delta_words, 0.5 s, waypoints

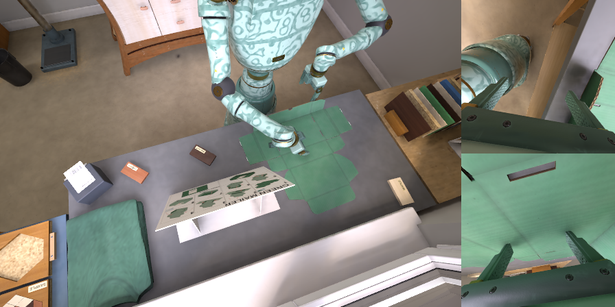R 325 853 392, 61 76 22, -34 0 94, 95. L 381 827 666, -1 100 0, 35 0 -93, 104. Base. Camera 872, 0 93 37, 100 0 0

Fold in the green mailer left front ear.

R down 7 away 2 tipleft 1 open 1 L right 37 down 11 away 21 tipaway 0 B500500500
